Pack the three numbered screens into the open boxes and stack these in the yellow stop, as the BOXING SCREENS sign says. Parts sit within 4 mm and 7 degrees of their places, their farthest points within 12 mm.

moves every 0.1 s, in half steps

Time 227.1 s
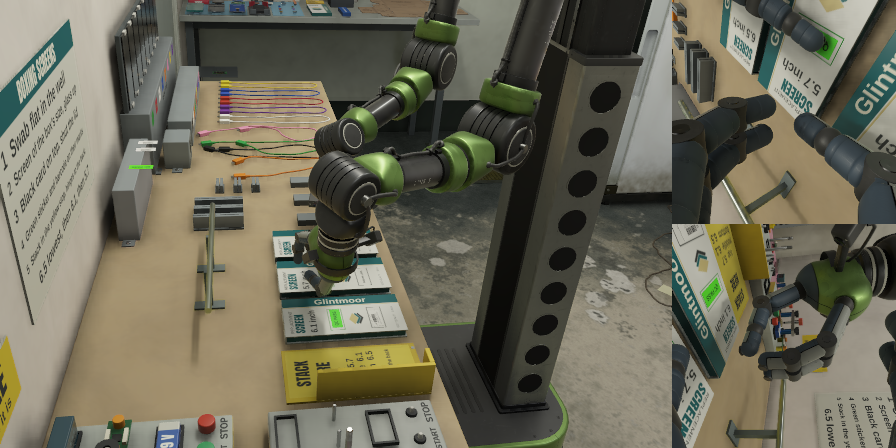C530 R506639484494507400499400493126t500424645i512575646m488574647e559598606 L497646472469567567530574440013t500516646i512486646m488485647e574598503

R501502501 L480484493515484511500
R501492501 L479482497513484509500
R502480507 L472482513512482511500
R499470516 L465482533510480509500
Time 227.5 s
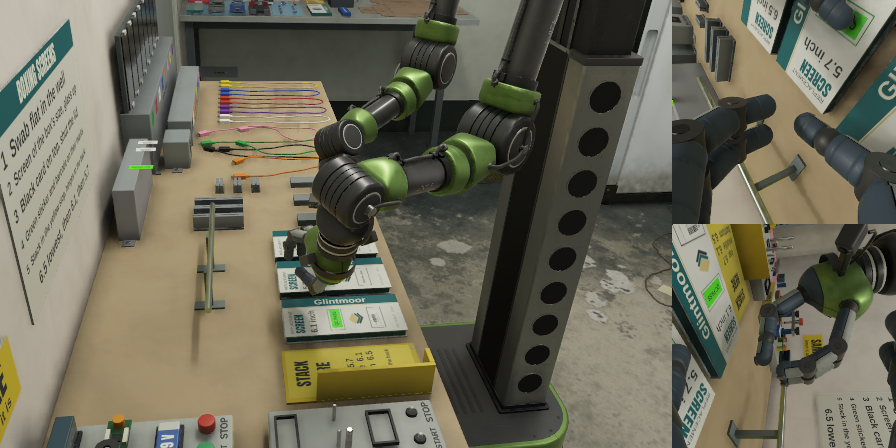C530 R506639484494507400499400493126t500425645i512575646m488574647e559598607 L493643471459559569531581449013t500516646i512486646m488485647e573598501

R499462540 L457482560510476509500
R497456572 L447478587508472509500
R501462603504502498500 L441478608508470509500
R510474627510506498500 L435476624508468509500
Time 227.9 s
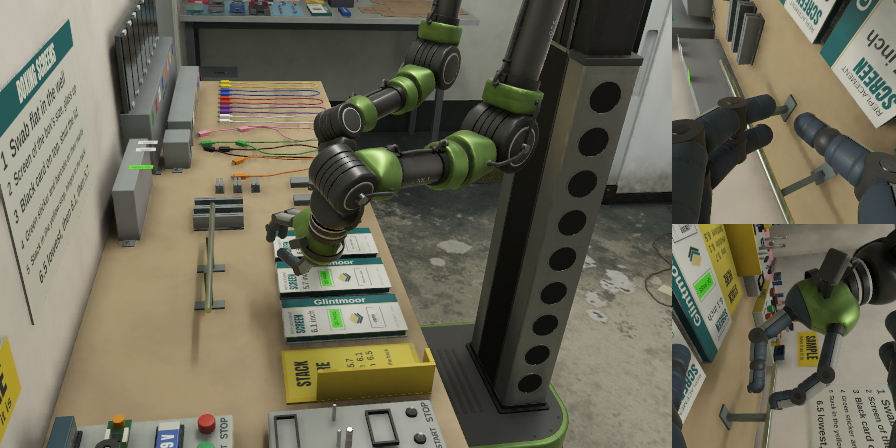C530 R505633493494508401499400492126t500425645i512575646m488574647e563599614 L484640482446554565533584458013t500516646i512486646m488485647e576599507

R522490638514508496500 L434476631508468509500
R529500641517510496500 L432476633508466509500
R532506641518510498500 L432476633508466509500
R535508641518510498500 L431478634508466509500
